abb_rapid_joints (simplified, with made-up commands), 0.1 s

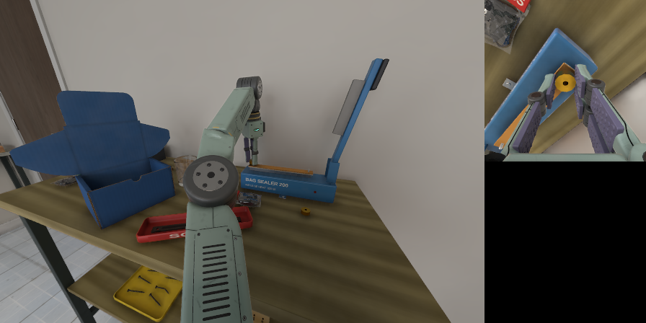R joints -28 123 83 34 72 115 -133, 833 67 1182, 9 -6 -99, 87 49 5, 24. Torso joints 616. Base. Camera 248 15 1386, 93 15 -35, 16 -99 0
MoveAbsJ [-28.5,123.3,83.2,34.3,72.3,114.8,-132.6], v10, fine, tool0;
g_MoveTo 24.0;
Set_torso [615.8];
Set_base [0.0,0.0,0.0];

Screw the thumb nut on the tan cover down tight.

MoveAbsJ [-29.3,123.0,81.6,35.9,73.7,114.7,-104.0], v80, fine, tool0;
g_MoveTo 15.4;
Set_base [0.0,0.2,0.0];
